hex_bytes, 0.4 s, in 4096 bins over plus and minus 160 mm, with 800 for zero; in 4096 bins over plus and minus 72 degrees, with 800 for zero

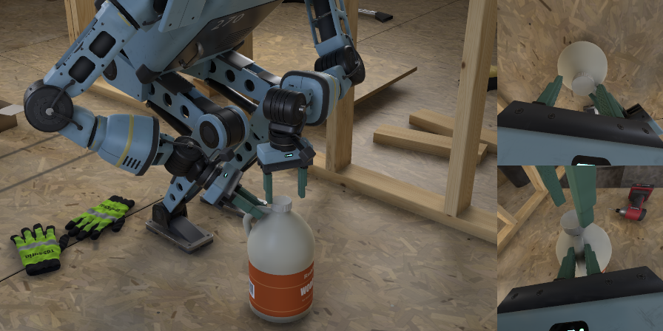R 10 825 1384, 80 56 -21, -25 0 -97, 18. L 67 776 1367, 1 100 0, -96 1 -29, 64. Camera 1081, -1 46 89, 100 2 0

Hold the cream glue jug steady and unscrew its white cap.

800800800800800800FFF7C084F88D8008008006B0
